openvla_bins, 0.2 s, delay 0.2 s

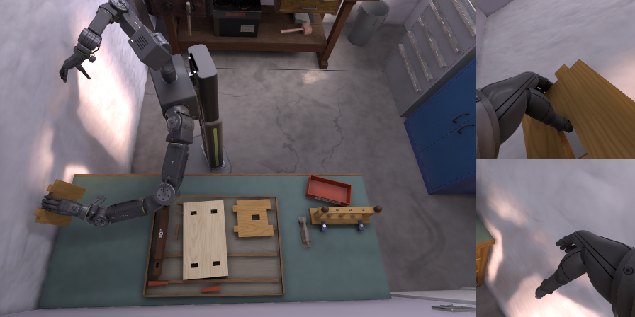R -750 -372 1199, -17 62 77, -90 23 -38, 81, tips 13 -10 103, 18 89 104, 3 90 105, -11 90 102, -24 88 86. L -763 175 1072, -95 -15 29, 22 38 90, 67, tips 12 1 106, 17 -78 106, 3 -79 106, -11 -78 102, -23 -79 90. Base. Camera 1306, 5 -43 -90

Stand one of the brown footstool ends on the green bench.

128 128 128 128 128 128 255 128 128 128 128 128 128 128 128 128 128 128 128 128 128 128 133 116 154 123 128 146 162 128 128 128 128 128 128 128 128 128 128 128 128 128 128 128 128 128 128
